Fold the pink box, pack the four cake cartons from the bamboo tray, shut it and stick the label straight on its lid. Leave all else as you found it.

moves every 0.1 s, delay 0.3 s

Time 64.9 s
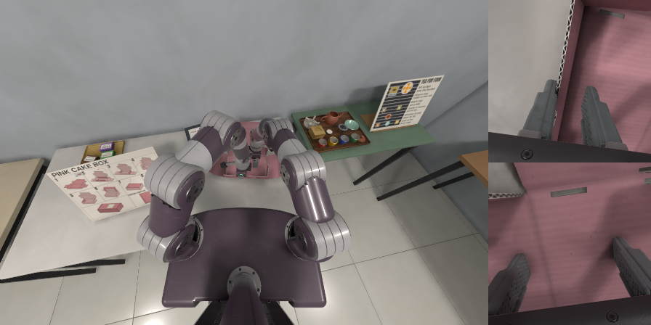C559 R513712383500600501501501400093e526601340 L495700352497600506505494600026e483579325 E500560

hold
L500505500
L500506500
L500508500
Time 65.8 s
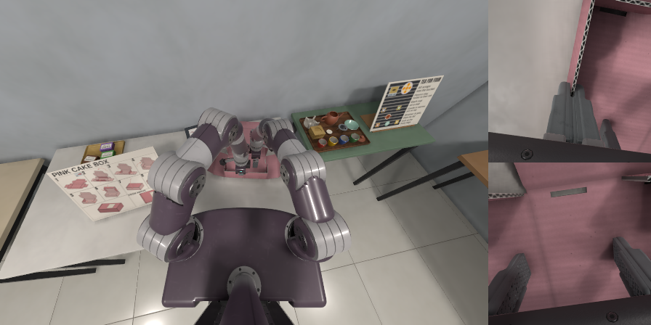C559 R514712384500600501501501400093e526602341 L495700353499600500505500600002e481580327 E500560

R525494531
R536499520 L499511499500501500500
R540499507
R527498498
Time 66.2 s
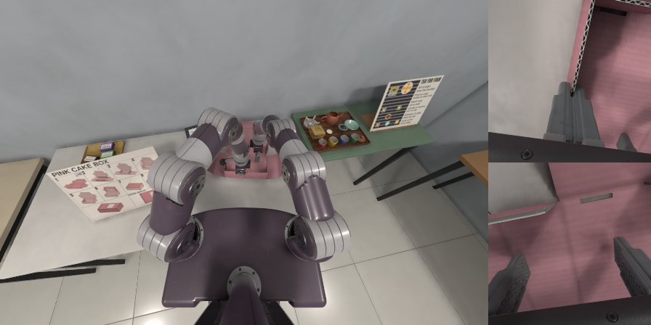C559 R520708394500600500495500400094e531605343 L495700353500600500505500600002e481580327 E500560

R510496494
R501488492
R499480489
R498477481
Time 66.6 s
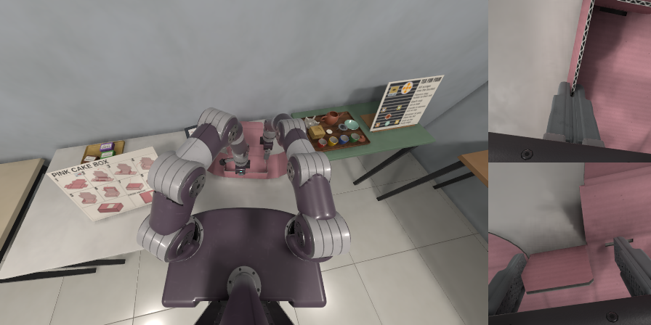C559 R531707395499600501495501400094e537603344 L494700353500600499505501600002e481580327 E500560

R498477475499500500496
R498481468
R497487464497500500486
R497495464
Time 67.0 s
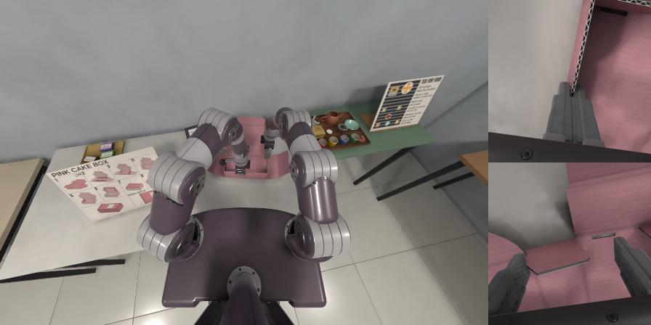C559 R531697390500600503495503400094e537590341 L494701352500600498507502600003e481580327 E500560

R498501467497501500489
R498506471
R498509476497500500489
R498509483
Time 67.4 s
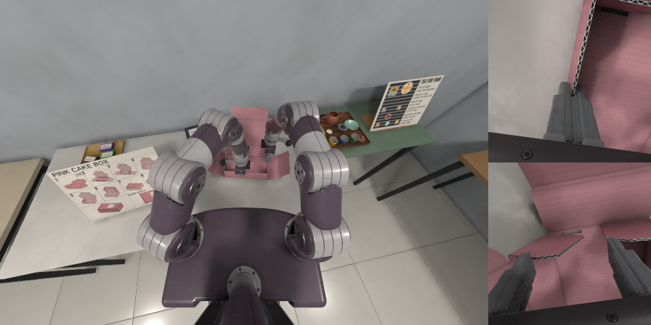C559 R531693377500600503494503400071e536579336 L494701353500600499506501600002e481580327 E500560

R499507491
hold
R500503498
hold
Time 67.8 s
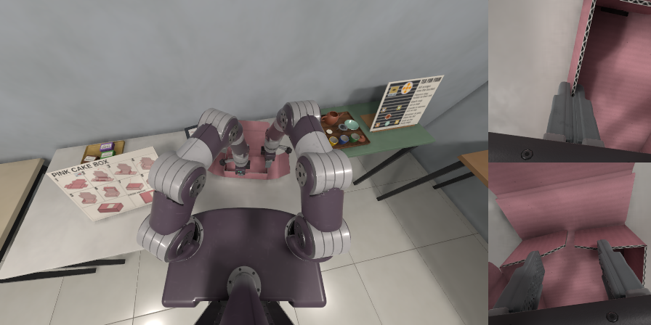C559 R530696370500600501495501400060e536579335 L494701353500600499506501600002e481580327 E500560

hold
hold
hold
R500505498499501500490 L499501499501500500519
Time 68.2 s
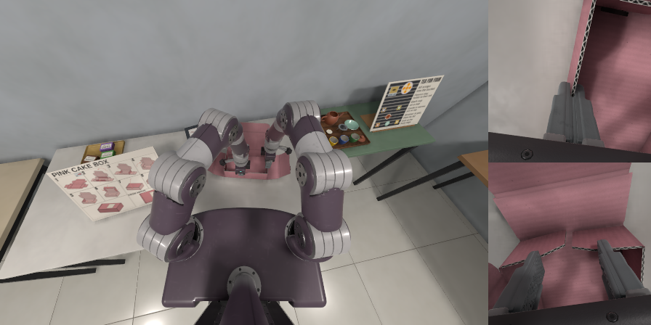C559 R530696370500600501495501400061e536579335 L494701353500600499506501600002e481580327 E500560

R501506497499502500500 L499492499
R501506495 L495473501500494500500
L489459503500487500500
R500506495 L481466506501479501500
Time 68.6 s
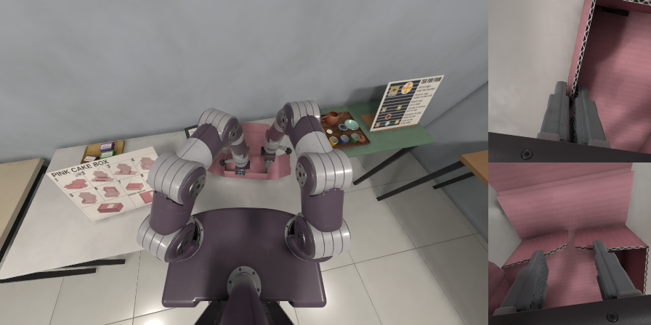C559 R530696370500600502494502400051e536579334 L494700352500600500507500600021e481579326 E500560

L474481510501472502500
L470491514502468503500
L469495514502466503500
L468496514502465503500
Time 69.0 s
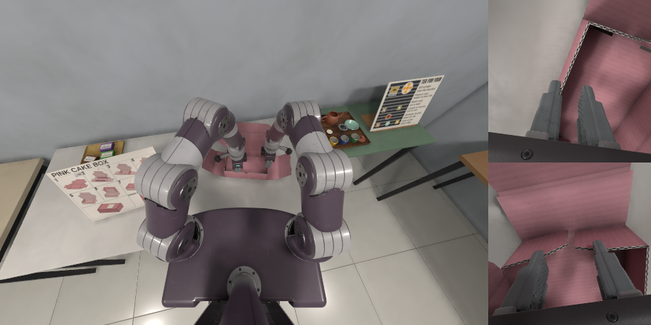C559 R530696370500600502493502400051e536579334 L487686355499600501478499597021e475568324 E500560

L468496514502465503500
L468496514503466503500
L468496514503466503500
L468496515502466503500
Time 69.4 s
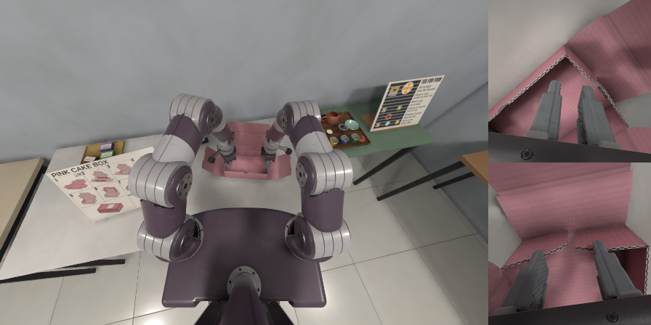C559 R531696370500600502493502400051e536579334 L473685362494600502433495574021e467568326 E500560

L467496514502467503500
L464497512503471503500
L461498511503476504500
L455501508501485504500
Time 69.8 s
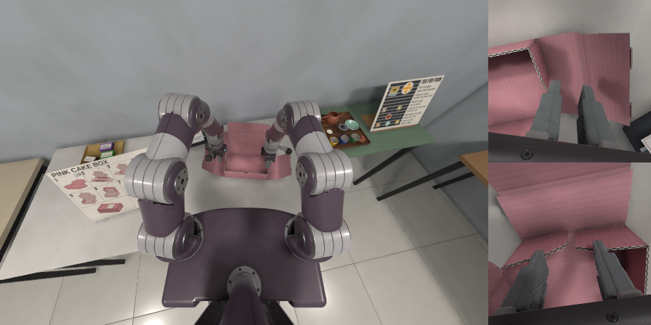C559 R531696370500600502493502400051e536579334 L459683368490599501406490532021e460569328 E500560

L454507505501493505500
L468525501
L486539500
L497529499500500501500
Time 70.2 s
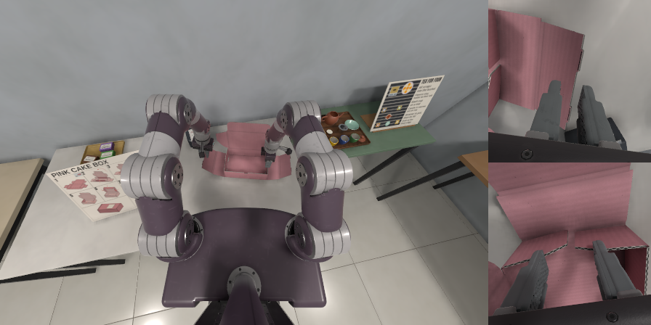C559 R531696370500600502493502400051e536579334 L441684372484599501401484507021e450572330 E500560

L500511499
L502501499
hold
L501500499
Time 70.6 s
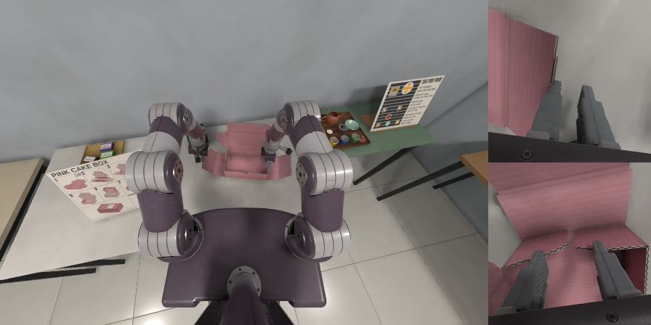C559 R531696370500600502493502400051e536579334 L436695372483599500402483506021e448580334 E500560

L498503501500501500500
L496505502
L505501502
L518492499501500500503
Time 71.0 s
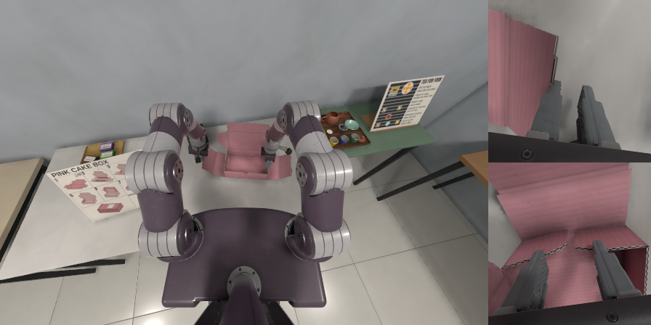C559 R531696370500600502493502400051e536579334 L436696372483599501402483507021e448581334 E500560

L532478495501500499500
L541469491500500497506
L544471487499500495500
L544480486499500494511
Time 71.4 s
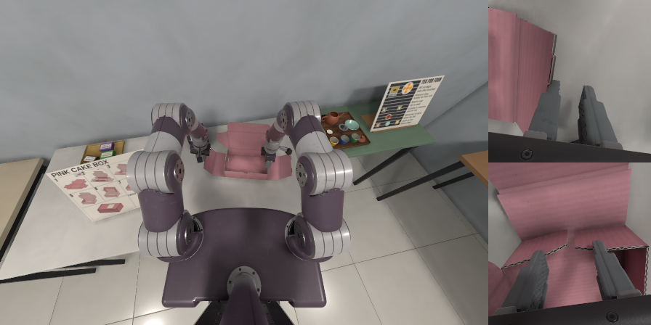C559 R531696370500600502493502400051e536579334 L442692372483599502402483507023e452578333 E500560

L541489486499500495500
L538497486499500495512
L532504487499500495500
L525510488499500495500
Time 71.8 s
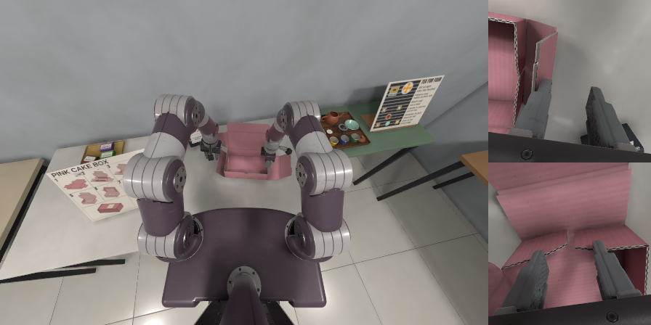C559 R531696370500600501493501400051e536579334 L460683367490599501401490507040e460569328 E500560

L520517488499501494500
L517522489499501495500
L511526491497500497500
L506528492496500499500
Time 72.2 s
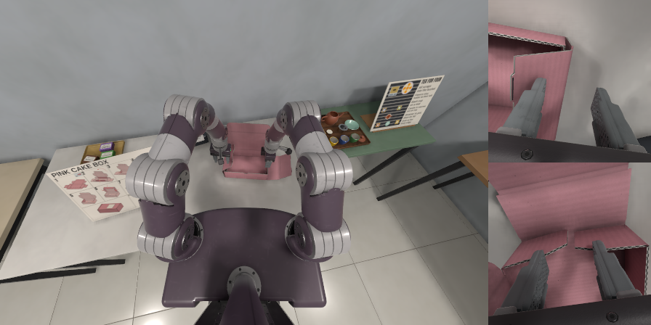C559 R530696370500600502493502400050e536579334 L471687363497600500400497508052e465570327 E500560

L502530494
L500530495499500500497
L500527496
L500522497500500500493
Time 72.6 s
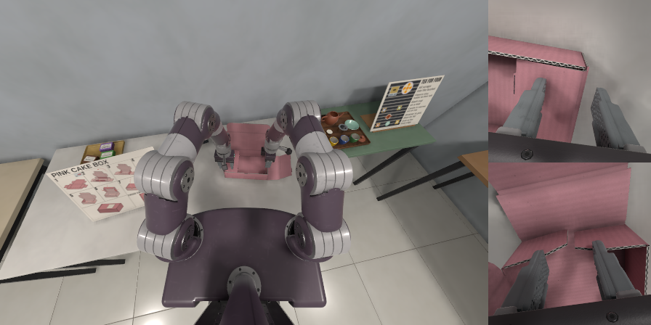C559 R530696370500600501493501400050e536579334 L475699360500600497400500508052e467580331 E500560

L500515499
L499508499500500501496
L497503500500500503500
L495501501501501504479
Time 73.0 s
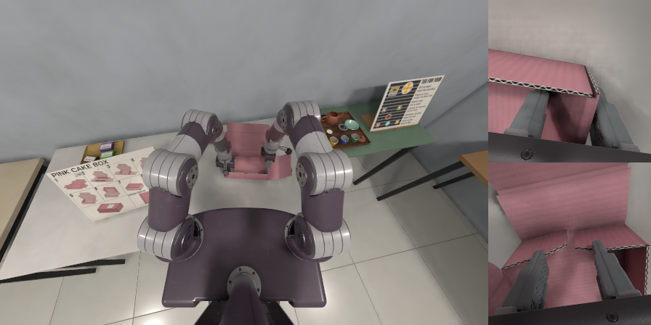C559 R530696370500600501493501400050e536579334 L475708359500600496400500507044e468587333 E500560

L494500501501500505500
L493500501501500505490
L494501500500500505490
R501503496498502500506 L496501500500500504490
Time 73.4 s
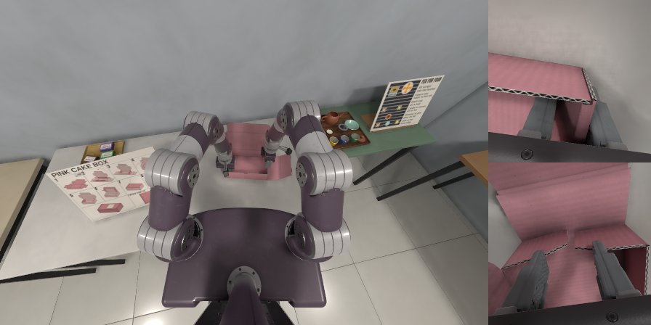C559 R530696370500600501493501400050e536579334 L473709359497600497400497508027e468588334 E500560

R501490495498509501500 L497501499500500502490
R498477495497517503494 L498501499500500501490
R490477498495524507500 L498501499500500502490
R482487501494529510481 L498501499500500503491
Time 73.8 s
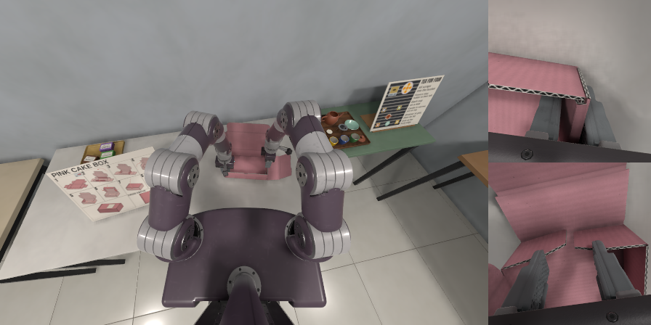C559 R531695368499600500488500401051e536577333 L472709359496600497400496508020e468588333 E500560

R478494503493531511500 L499501499500500503492
R477496504493532512483 L499501499500500502492
R476497504493532512500 L499501499500501502493
R473497505492531512492
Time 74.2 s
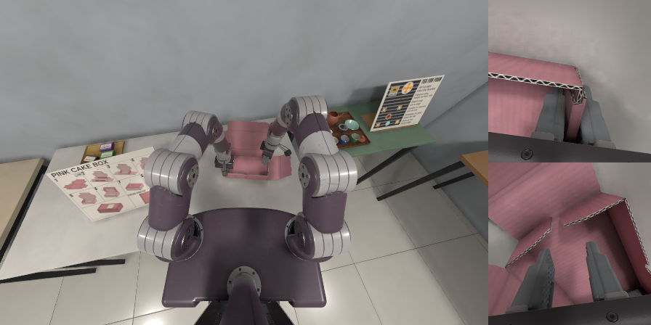C559 R524688369485599495451488414032e538574333 L472709359496600496400497507015e467588334 E500560

R466498508491531513500 L500501499500500502500
R459500510491531514496
R452503512491530514500
R446505514490529515494
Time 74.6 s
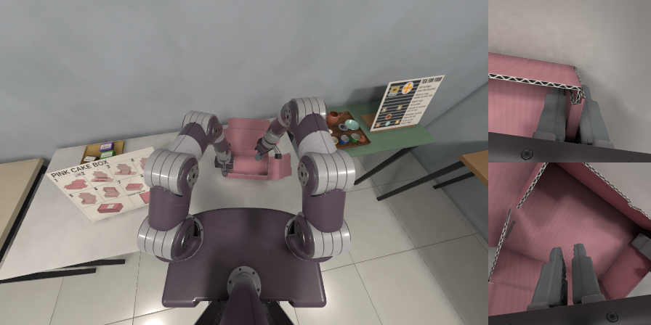C559 R512687371465594494422468447012e537577334 L472709359496600497400496508014e467588333 E500560

R444505516490528515500
R446506515491526514500
R453507511495518510500
R463508506498508505500
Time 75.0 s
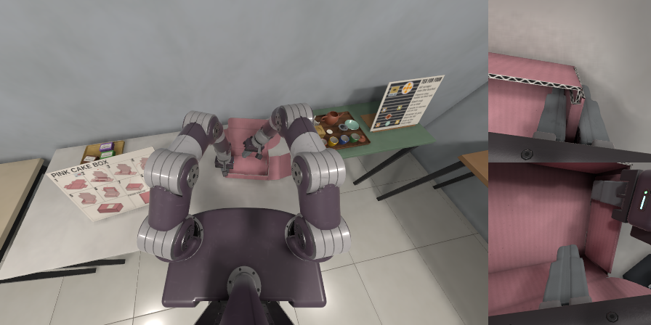C559 R490689377446584500417446489000e531585336 L472709359496600496400496507014e468588333 E500560

R478509502
R491510500500501501500
R498507499
hold
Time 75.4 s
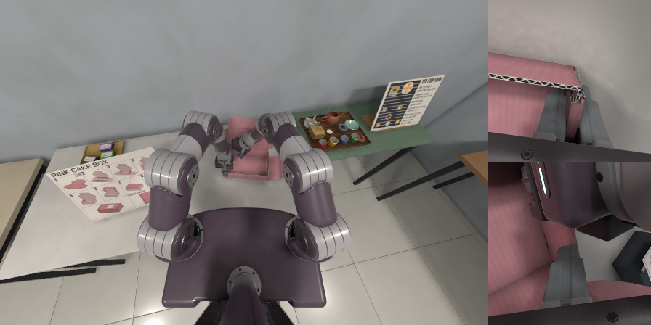C559 R475693380439579504421439506000e524593337 L472709359496600496400496507014e468588333 E500560

hold
R499504499 L499505500
R499506499 L499509499
R499508499 L499512499
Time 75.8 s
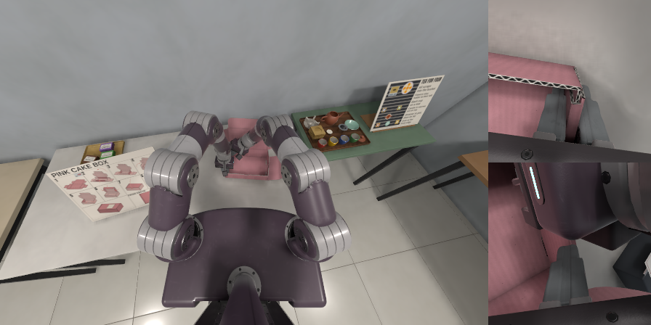C559 R474694380438578505422438506000e523595337 L472709359496600496400496507014e467588334 E500560

R499509499 L499514499
L499513499
hold
L499509499499501502485
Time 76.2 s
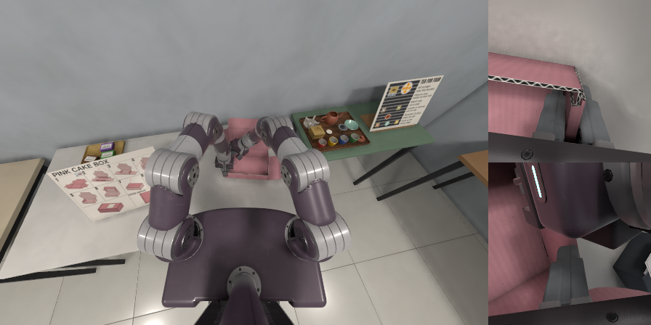C559 R474695382438578505422437506000e523596339 L472710361496600497400496507015e467590335 E500560

L499508499499501502512
R499508499 L499507499
R499509499 L499506499
R499509499 L499499501
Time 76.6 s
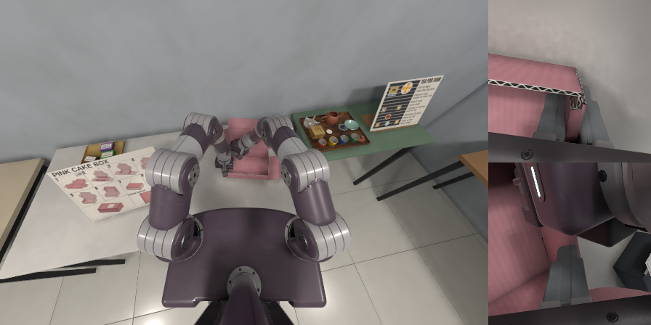C559 R474695382437578505423437506000e524596339 L472711360497600497400497508015e467590335 E500560

R499511499
hold
hold
L500499501
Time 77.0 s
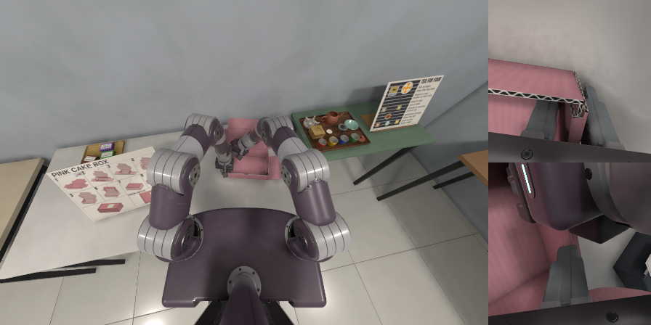C559 R474695381437577505423437506000e523596338 L472712360495600496400495508026e467591335 E500560

hold
hold
hold
R512493498 L499498500
